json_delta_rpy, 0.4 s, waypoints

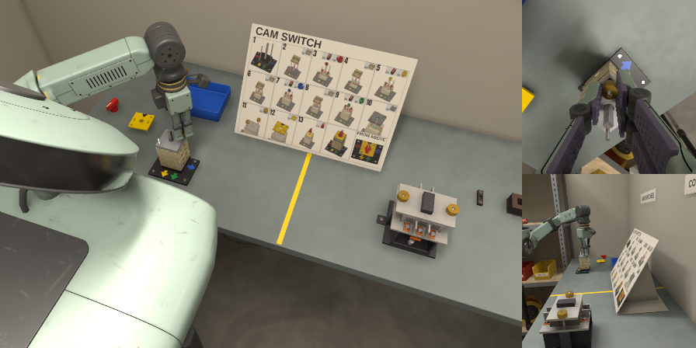R 584 91 127, 0 0 -100, -68 -73 0, 15. Base. Camera -18 -299 885, 57 17 -80, 32 -95 2

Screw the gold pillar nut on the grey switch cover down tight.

{"arm": {"position": {"x": -0.7, "y": 0.7, "z": 0.2}, "rotation": {"roll": -0.1, "pitch": 0.0, "yaw": -4.5}, "grip": 0.25}}
